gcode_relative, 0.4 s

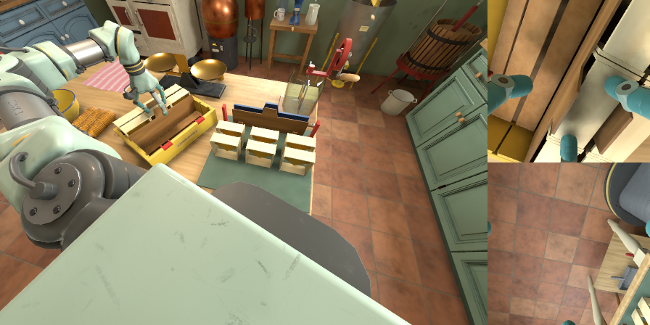R 290 -459 1138, 0 0 -100, 0 100 0, 142, tips 0 -82 147, 71 41 147, -71 41 147. L 349 629 936, -1 -6 -100, -77 64 -3, 73, tips 0 45 147, 39 -22 146, -38 -22 147. Base. Head 32 59. Camera 80 37 1401, 43 27 -86, 53 -85 0

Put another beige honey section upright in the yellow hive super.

T2 G91 G1 X0.7 Y-6.7 Z19.5 A0.0 B0.1 C-1.5 S73.5
